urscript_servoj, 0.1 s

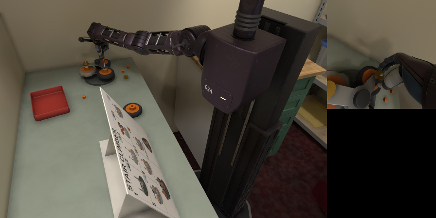R joints 4 65 39 39 8 -77 66, 168 -779 104, 1 0 -100, -56 -83 -1, 22, tips 12 22 104, 20 57 105, 6 58 105, -9 33 56, -18 33 50. Torso joints 707. Base. Camera 629 372 746, -47 -60 -65, -80 61 2
servoj([0.0727, 1.1396, 0.6894, 0.6796, 0.1379, -1.3506, 1.1447])
rq_move(185)
set_thumb([0.012, 0.022, 0.104])
set_index([0.020, 0.057, 0.105])
set_middle([0.006, 0.058, 0.105])
set_ring([-0.009, 0.033, 0.056])
set_little([-0.018, 0.033, 0.050])
set_torso([0.707])
set_base([0.000, 0.000, 0.0000])

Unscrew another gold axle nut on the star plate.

servoj([-0.0417, 1.1140, 0.7834, 0.7688, 0.1840, -1.3289, 1.0501])
rq_move(241)
set_thumb([0.015, 0.041, 0.098])
set_index([0.019, 0.049, 0.103])
set_middle([0.005, 0.049, 0.102])
set_ring([-0.009, 0.034, 0.053])
set_little([-0.018, 0.033, 0.048])
set_base([0.000, 0.000, -0.0005])
